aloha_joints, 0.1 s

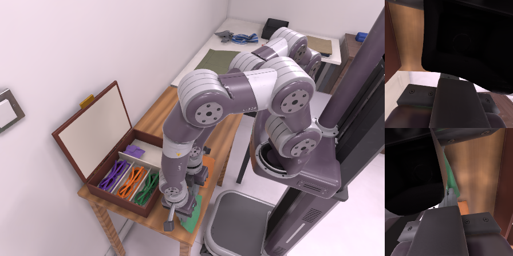R joints -58 55 34 54 16 38 -42, 280 239 54, -15 8 -98, 99 -3 -16, 3. L joints 33 28 54 92 -6 16 -118, 279 341 54, -16 -7 -99, -99 3 15, 2. Torso joints 750. Base. Camera 160 667 813, 23 -67 -70, -93 -37 5
[0.580, 0.491, 0.942, 1.597, -0.108, 0.280, -2.067, 0.02, -1.015, 0.964, 0.594, 0.940, 0.282, 0.671, -0.741, 0.03, 0.750, 0.000, 0.000, 0.000]

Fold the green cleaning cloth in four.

[0.550, 0.548, 0.917, 1.535, -0.144, 0.351, -2.001, 0.00, -0.982, 1.021, 0.563, 0.891, 0.320, 0.731, -0.794, 0.00, 0.750, 0.000, 0.000, 0.000]
